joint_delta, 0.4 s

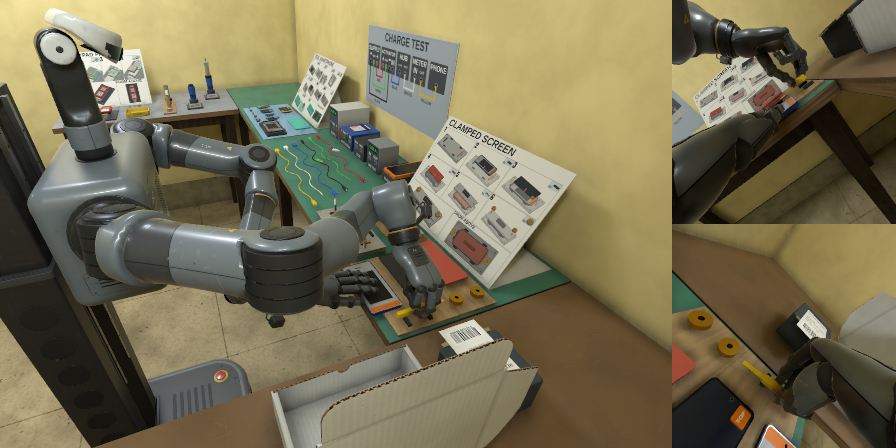R joints 84 68 -90 104 73 -102 134, 585 -310 838, -7 -1 -100, 13 -99 0, 5, tips 16 37 123, 25 59 124, 6 58 125, -13 40 60. L joints 82 4 -99 99 23 -99 122, 447 -206 764, 36 1 -93, -93 -1 -36, 29, tips 57 -103 74, 33 -144 95, 6 -153 101, -22 -144 96. Torso joints 503. Base. Camera 228 -766 1398, 30 78 -55, 93 -36 0

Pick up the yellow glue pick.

R502501491489506505560495t505535481i499482492m500482491r500501498 L495503504498510511496485t500500500i500501501m500510510r500502502 B500500500
